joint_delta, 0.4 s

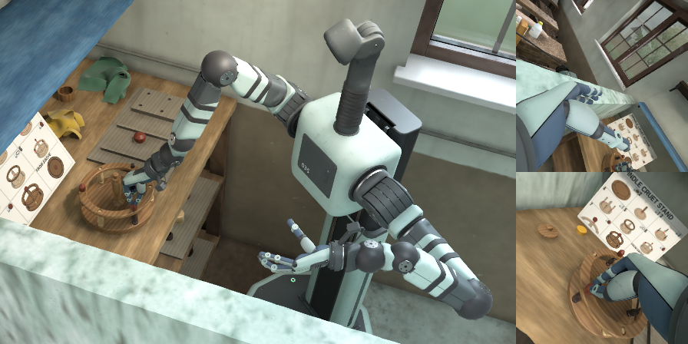R joints 135 3 -2 116 17 17 44, 526 -291 121, 15 14 -98, 71 -70 1, 0, tips 13 32 105, 14 45 106, 6 36 62, -8 34 55. L joints 151 103 64 141 36 1 33, 420 217 446, 34 -93 11, -92 -31 25, 81, tips 13 10 103, 18 -89 104, 3 -89 105, -11 -90 102. Torso joints 757. Base. Camera 1026 869 1553, -44 -54 -72, -83 55 9

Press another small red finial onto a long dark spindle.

R476503499487498508500501t500507497i501493497m500500498r500500498 L499493495497495504500500 B500500500
